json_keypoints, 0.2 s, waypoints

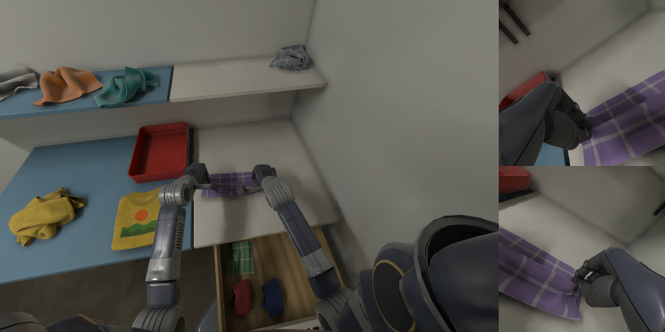R 516 -117 804, 26 11 -96, 96 -10 25, 0, tips 16 55 119, 26 56 126, 3 52 125, -13 48 121, -27 50 109. L 554 77 809, 23 -18 -96, -96 11 -25, 0, tips 11 -30 125, 20 -38 121, 4 -41 120, -13 -46 122, -28 -49 109. Base. Head -10 52. Camera 111 -18 1440, 60 -10 -79, -17 -98 0
{"right": {"points": [483.8, -130.2, 918.6, 505.9, -115.8, 801.1, 525.2, -117.8, 806.2], "thumb": [16.1, 54.7, 118.8], "index": [25.8, 56.4, 125.7], "middle": [3.0, 52.0, 124.5], "ring": [-12.7, 48.4, 121.4], "little": [-27.4, 50.4, 109.0]}, "left": {"points": [526.6, 98.8, 923.5, 544.9, 78.1, 806.3, 564.1, 76.0, 811.3], "thumb": [11.4, -30.3, 125.5], "index": [19.7, -38.0, 120.7], "middle": [4.2, -41.4, 119.9], "ring": [-12.7, -46.5, 122.0], "little": [-27.8, -49.1, 108.9]}, "base": [0.0, 0.0, 0.000], "head": [-0.174, 0.906]}

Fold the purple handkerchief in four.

{"right": {"points": [480.5, -130.3, 916.4, 506.6, -116.7, 799.6, 525.7, -118.8, 805.4], "thumb": [20.8, 77.7, 102.9], "index": [19.1, 34.5, 115.5], "middle": [5.2, 41.7, 120.0], "ring": [-12.7, 49.2, 121.4], "little": [-27.2, 51.2, 109.0]}, "left": {"points": [522.0, 100.8, 922.1, 545.1, 79.4, 805.9, 564.1, 77.3, 811.8], "thumb": [14.8, -51.5, 119.4], "index": [18.5, -26.8, 113.8], "middle": [4.8, -39.4, 118.8], "ring": [-12.7, -46.4, 122.0], "little": [-27.7, -49.1, 108.9]}}
